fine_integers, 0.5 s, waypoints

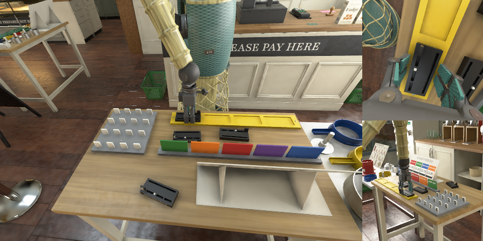R 602 -144 833, 0 0 -100, 99 -12 0, 69. Base. Camera 1239 -171 1408, -72 -2 -69, 2 100 -6
60217,-14438,83294,-23520,-20820,79,6861,0,0,0

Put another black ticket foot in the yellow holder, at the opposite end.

61506,-14566,87391,-23529,-20823,87,7363,3,0,-4
